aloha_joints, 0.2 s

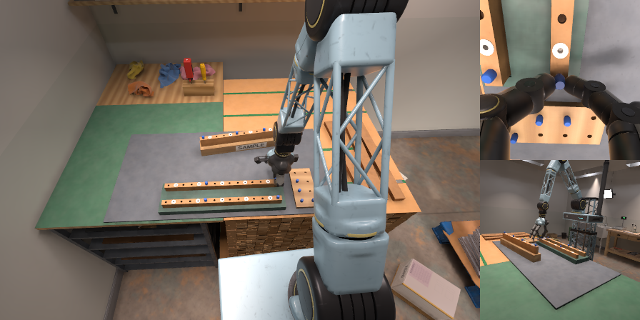R joints 2 36 -1 131 2 12 0, 537 -19 95, 1 0 -100, 100 -7 1, 7, tips 0 -17 175, 30 96 176, 0 14 178, -30 95 176. Torso joints 727. Camera 14 195 939, 60 -7 -80, -11 -99 0
[0.033, 0.635, -0.010, 2.282, 0.032, 0.218, -0.004, 0.05, 0.000, -0.017, 0.175, 0.030, 0.096, 0.176, 0.000, 0.014, 0.178, -0.030, 0.095, 0.176, 0.727]

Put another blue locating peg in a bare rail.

[0.033, 0.654, -0.009, 2.281, 0.032, 0.201, -0.004, 0.00, 0.000, 0.010, 0.161, 0.030, 0.099, 0.174, 0.000, -0.026, 0.154, -0.030, 0.100, 0.174, 0.727]
